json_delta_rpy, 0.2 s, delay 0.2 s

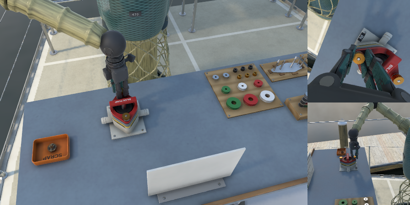R 628 -87 116, 0 0 -100, 92 40 0, 25. Base. Camera 1305 -17 879, -62 6 -78, 10 100 0

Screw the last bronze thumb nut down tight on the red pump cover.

{"arm": {"rotation": {"roll": -0.1, "pitch": 0.0, "yaw": 0.2}, "grip": 0.33}}
